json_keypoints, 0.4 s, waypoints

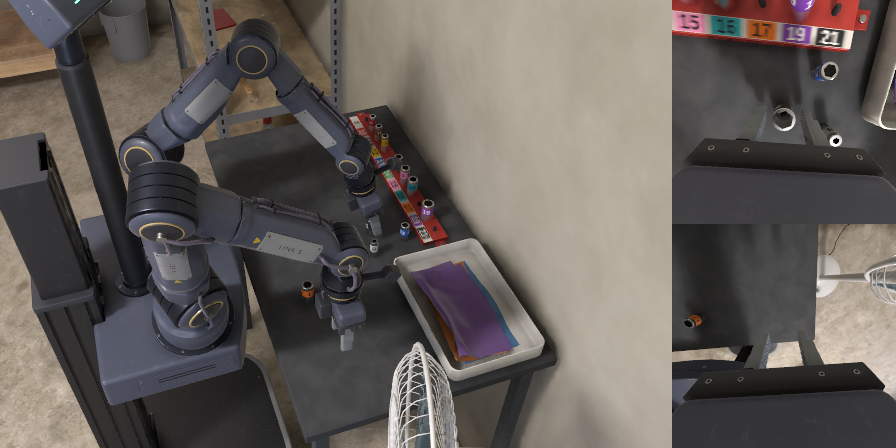R 309 -324 169, 0 0 -100, -1 -100 0, 40. L 518 52 36, 23 0 -97, 0 -100 0, 49. Base. Camera 44 -1061 1225, 23 67 -70, 94 -33 0
{"right": {"points": [308.9, -323.6, 288.8, 308.8, -293.6, 168.7, 308.2, -354.0, 168.8]}, "left": {"points": [490.7, 52.0, 152.5, 517.9, 17.6, 35.5, 517.8, 86.8, 35.6]}, "base": [0.0, 0.0, 0.000]}

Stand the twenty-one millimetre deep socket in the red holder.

{"right": {"points": [309.1, -323.6, 288.7, 309.1, -293.6, 168.7, 308.4, -354.0, 168.8]}, "left": {"points": [490.5, 52.0, 152.7, 517.7, 31.5, 35.8, 517.7, 72.8, 35.8]}, "base": [0.1, -0.1, -0.001]}
